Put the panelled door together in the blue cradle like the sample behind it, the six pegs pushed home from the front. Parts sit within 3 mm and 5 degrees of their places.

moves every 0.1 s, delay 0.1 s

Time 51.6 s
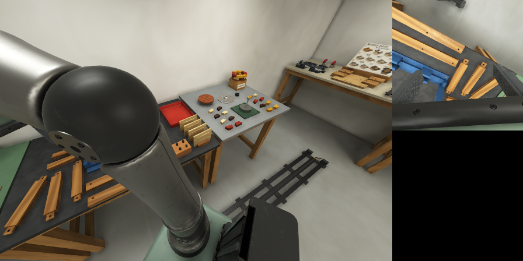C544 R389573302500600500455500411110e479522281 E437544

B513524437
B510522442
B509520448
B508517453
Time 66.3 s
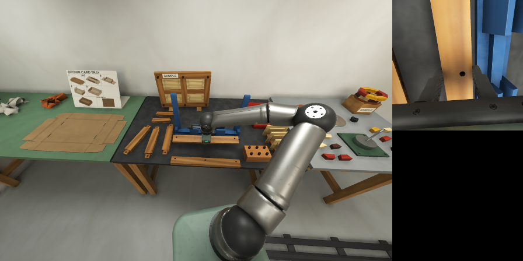C547 R515657383502593537503463593045e588565325 E491547

R503493512519500500500e500495494
R503493511518500499500e502500498
R503493511518500499500e502502500
R503493509519500499500e502506502
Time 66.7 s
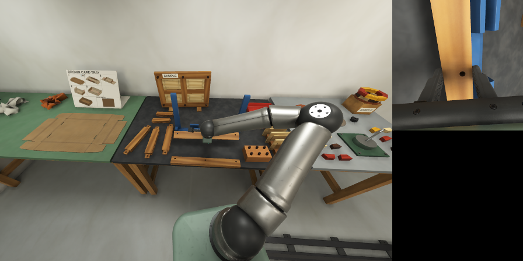C547 R516654388503579561502438579045e588564324 E491547

R503493509519501499500e503510505
R502493509519500499500e503513508
R501493508519500499500e502515510
R502493507518500499500e501517511
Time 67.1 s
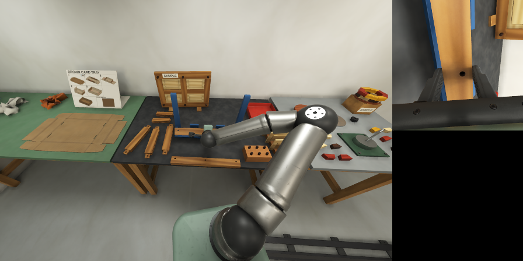C547 R517651392504558582502418558045e589570327 E491547

R501492507518500499500
R501492506519500500500
R502492507519500500500
R502492507519500499500
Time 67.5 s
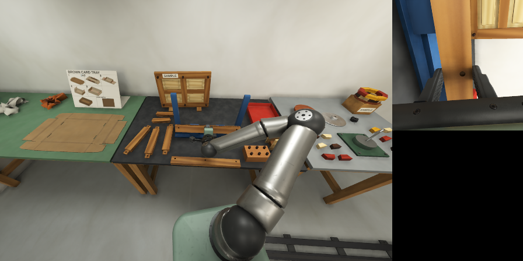C547 R518648395504533594502405532045e589578332 E491547

R502492506519501499500
R501494507519501499500
R502497509518500499500
R502506513511500499500
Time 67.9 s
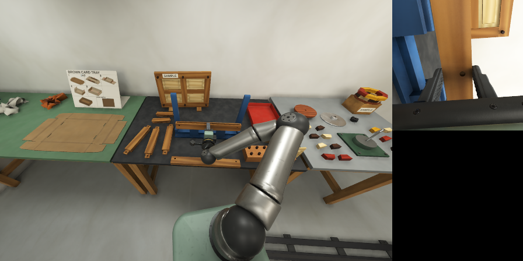C547 R519646398505504600500400504045e586587339 E491547

R501515516505500500500e498521509
R500517512
R500514505
R500506500
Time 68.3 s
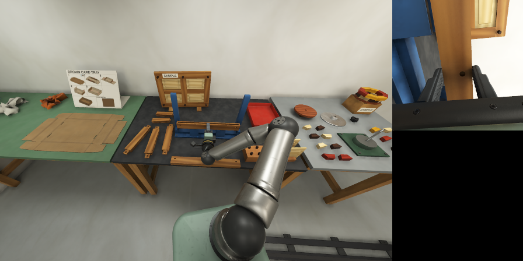C547 R519652403505500600500400500045e585594342 E491547

hold
hold
R500500500
R500500500500500500511
hold
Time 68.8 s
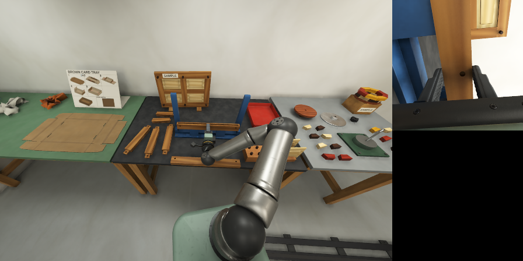C547 R519653403505500600500400500046e585594342 E491547

hold
hold
R500500498
R500497489
R499494480499500500500
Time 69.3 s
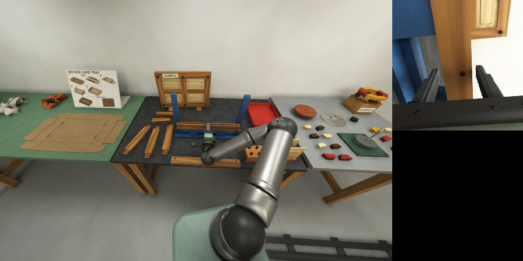C547 R519653402505500600500400500056e585594342 E491547

R499492484494500500500
R500492493488500500500
R500494500484500501500
R500498504482500501494
